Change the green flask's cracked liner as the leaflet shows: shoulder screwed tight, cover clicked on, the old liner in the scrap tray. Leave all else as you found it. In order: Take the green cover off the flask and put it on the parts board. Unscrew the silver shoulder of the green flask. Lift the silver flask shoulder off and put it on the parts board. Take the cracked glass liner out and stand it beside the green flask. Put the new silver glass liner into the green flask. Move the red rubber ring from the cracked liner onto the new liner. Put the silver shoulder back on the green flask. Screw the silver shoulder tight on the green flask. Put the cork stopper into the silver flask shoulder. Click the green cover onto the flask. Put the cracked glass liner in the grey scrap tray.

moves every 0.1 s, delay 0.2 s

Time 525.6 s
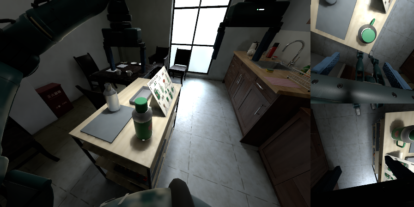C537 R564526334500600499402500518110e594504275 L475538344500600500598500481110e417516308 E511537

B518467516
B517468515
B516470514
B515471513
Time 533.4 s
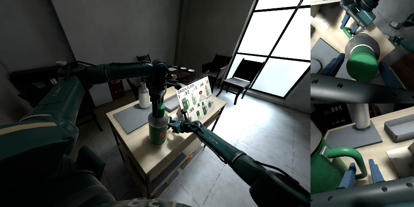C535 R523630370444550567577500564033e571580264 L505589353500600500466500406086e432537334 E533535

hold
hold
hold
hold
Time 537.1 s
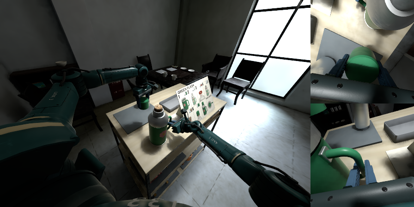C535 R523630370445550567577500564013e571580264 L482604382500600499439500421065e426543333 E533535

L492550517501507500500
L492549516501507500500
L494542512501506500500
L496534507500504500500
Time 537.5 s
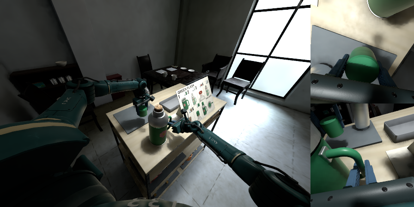C535 R523630370445550567577500564013e571580264 L478628391500600500430500429065e433554335 E533535

L499518503e509506501
hold
hold
L500500500
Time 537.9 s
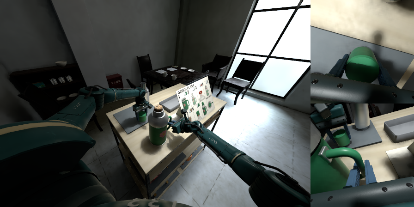C535 R523630370445550567577500564013e570580264 L476640393500600500426500433065e437558335 E533535

hold
hold
L500503500
L500507500
L500509500
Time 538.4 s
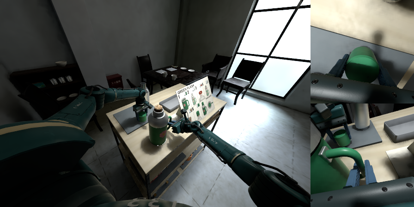C535 R523630370445550567577500564013e570580264 L476640394500600500426500432065e437559335 E533535

L501508500
L501505500
hold
hold
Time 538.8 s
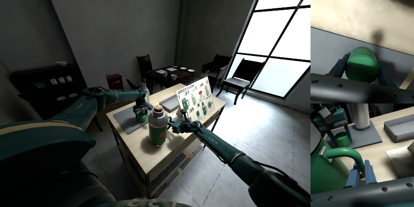C535 R523630370445550567577500564013e570580264 L476644394500600500426500432065e438560335 E533535

L499501499
L499500499500500500519
hold
hold
hold
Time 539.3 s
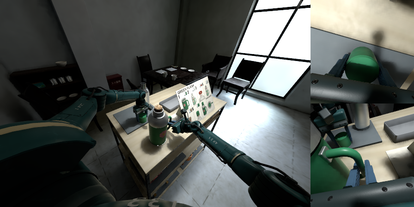C535 R523630370445550567577500564013e570580264 L476644393501600500426500432070e438560335 E533535

hold
hold
L501484500
L501468500500501500504
L502459499500503500500
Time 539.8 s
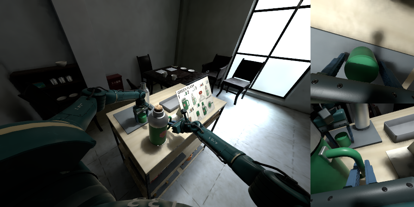C535 R523630370445550567577500564013e570580264 L476643393500600500426500432084e437559335 E533535

L505458495500507500500
L509460491500512500500e491480500
L512464488500516500500
L514466487500518500500
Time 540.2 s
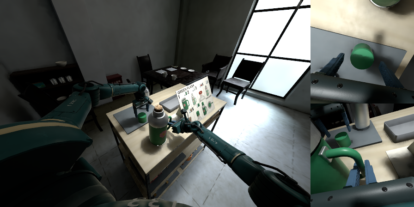C535 R523630370445550567577500564013e570580264 L478626392500600500421501438088e432551335 E533535

L514467486500518500500
L515466485499518501500
L516466485499518501500
L517466485500518500500
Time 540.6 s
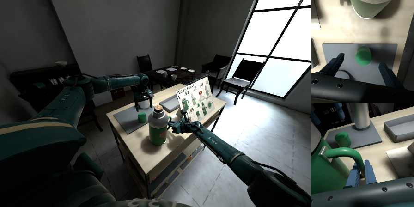C535 R523631370445550567577500564013e570581264 L484611386500600501408500461088e430546334 E533535

L516467483500518500500
L515469483499518500500e503486500
L516469483499519500500
L516471483500519500500
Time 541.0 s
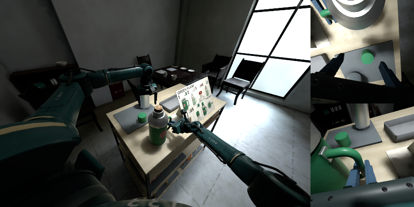C535 R523630370445550567577500564013e570581264 L491596379500600501401500488088e430541334 E533535

L515474482500518500500
L514478482499517500500
L514480482499518500500
L512484482500518500500
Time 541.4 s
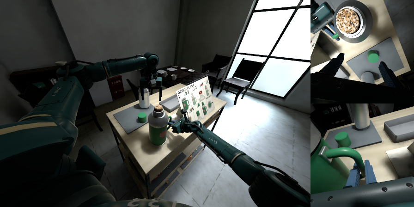C535 R523630370445550567577500564013e571580264 L497584371500600500401500516088e432536334 E533535

L511487482500518500500
L509492481500518500500
L509497481500518500500
L507503481500518500500e498498499
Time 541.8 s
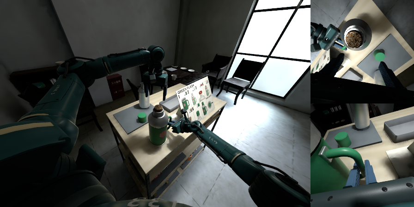C535 R523630370445550567577500564013e571580264 L502578365500600500408500539088e433534335 E533535

L505507481499517500500
L503509484499515500500
L502509488500512500500
L501505494
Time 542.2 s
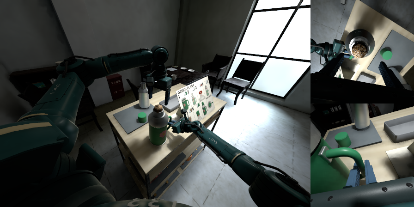C535 R523630370445550567577500564013e571580264 L505578355500600500423500564088e433534334 E533535

L500501498500502500500
hold
hold
L500510500500500500486
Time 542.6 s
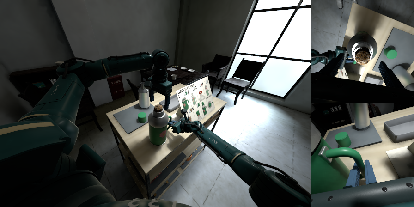C535 R523630370445550567577500564013e571580264 L505580353500600500429500571088e433535334 E533535

L500520500
L499525500
L499525500500500500492
L500521500
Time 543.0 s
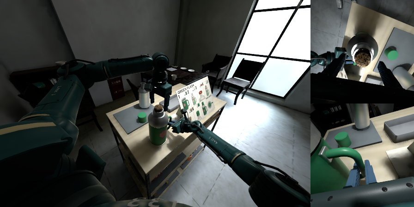C535 R523630370445550567577500564013e571580264 L505586353500600500429500571075e432538335 E533535

L500515500
L500509500
L500503500
hold
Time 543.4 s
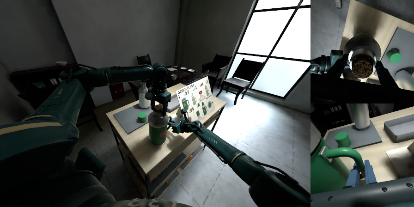C535 R523630370445550567577500564013e571580264 L505594353500600500429500571070e432540335 E533535

L500499500500500500460
L500500500500500500460
L500500500500500500460
L500500500500500500460
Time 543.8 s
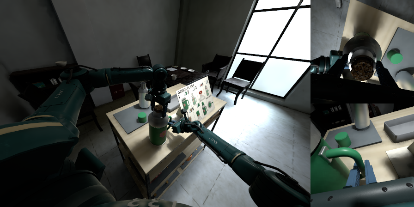C535 R523630370445550567577500564013e571580264 L505594353500600500429500571067e432540335 E533535

L500500500500500500490
L500500500500500500490
L500500500500500500490
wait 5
L500500500500478500500e501496500
L500500500500457500500
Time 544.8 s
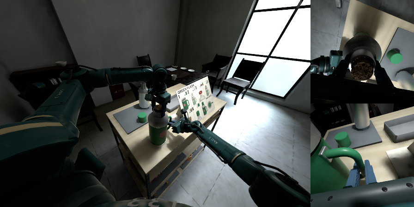C535 R523630370445550567577500564013e571580264 L505594353500600500429500571057e432540335 E533535

L500500500500448499500
L500500500500448499500
L501500500500449499500e501497500
L501500500500448499500
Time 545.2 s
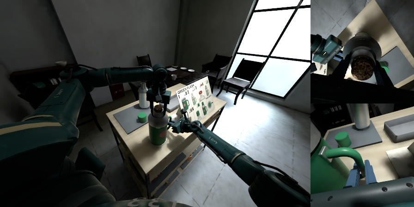C535 R523630370444550567577500564013e570580264 L505594353499600500400499509057e432540335 E533535

L500500500500448499500
L500500500501449499500
L500500500501449499500e498496499
L500500500501448499500
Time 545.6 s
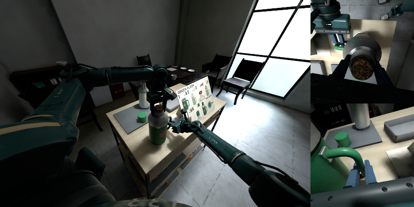C535 R523630370444550567577500564013e571580264 L505594353499600500417499444057e432539335 E533535

L501500500501449499500
L501500500501449499500
L500500500501449499500
L500500500501448499500e498497499
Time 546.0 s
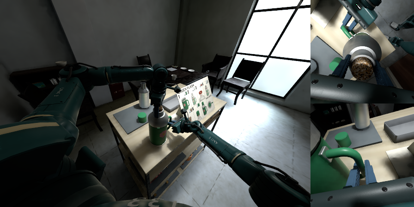C535 R523630370444549567577500564013e571580264 L505594353499600499489499401057e432539335 E533535

L500500500501448499500
L501500500501448500500
L500500500501448500500
L500500500501449500500e498495499
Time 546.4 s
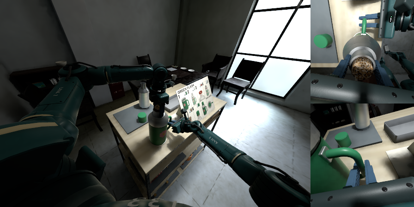C535 R523630370444549567577500564013e571580264 L505593353500600499561499421057e432538335 E533535

L500500500501448500500
L500500500501448500500
L500500501501449500500
L500500501501449500500
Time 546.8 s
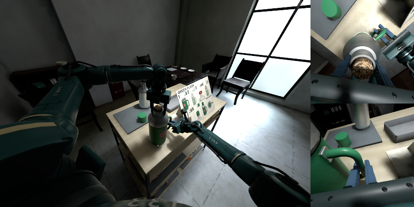C535 R523630370444549567577500564013e571580264 L505594353500600499599500486057e432537334 E533535

L500500500501448500500e502496500
L500500500501448501500
L500500500501449501500
L500500500501448500500
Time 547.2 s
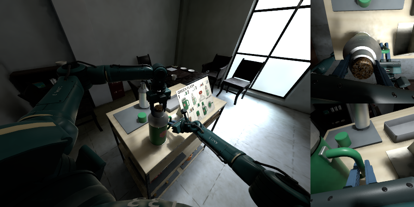C535 R523630370444549567577500564013e571580264 L505593353501600499581500559057e432536334 E533535

L500500500500448500500e501497500
L500500500500452500500
L500500500500470500500
hold
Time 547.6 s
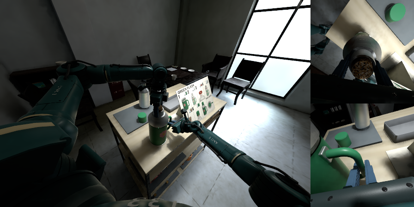C535 R523630370444550567577500564013e571580264 L505593353500600500518500598057e432536334 E533535

hold
hold
L500500500500500500515
L500500500500500500511
hold
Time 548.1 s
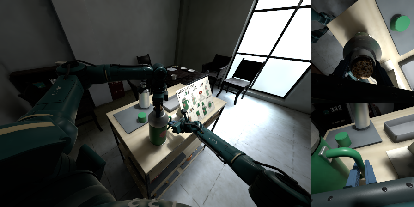C535 R523630370444550567577500564013e571580264 L505593353500600500509500600057e432536334 E533535

hold
L500500500500512501500
L500500500500534501500
L501500500500550500500e500500500
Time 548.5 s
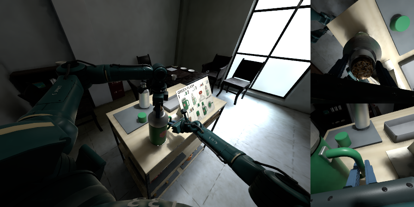C535 R523630370445550567577500564013e570580264 L505593353500600500511500599068e432536334 E533535

L500500500500554500500
L500500500500555500500
L500500500500555500500
L500500500500554501500e500499500
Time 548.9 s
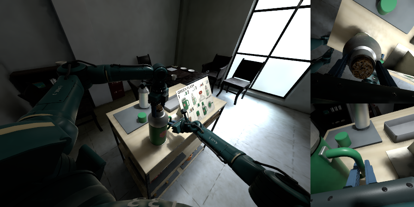C535 R523630370445550567577500564013e571580264 L505593353500600500574500567068e432537334 E533535

L500500500500555501500
L500500500500555500500
L500500500500555500500
L500500500500555500500e501498500
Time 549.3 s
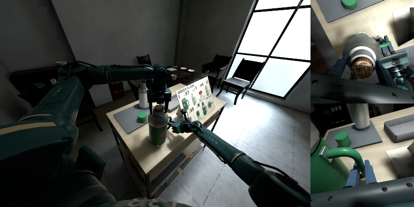C535 R523630370445550567577500564013e570580264 L505594353500600500600500493068e432538335 E533535

L500500500500555501500
L500500500500555501500
L500500500500555500500
L500500500500554500500
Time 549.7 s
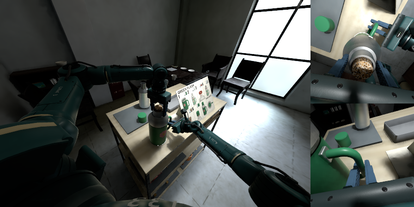C535 R523630370445550567577500564013e570580264 L505593353500600500562500422068e432538335 E533535

L500500500500555500500e500500500
L500500500501555500500
L500500500501555500500
L499500500500555501500
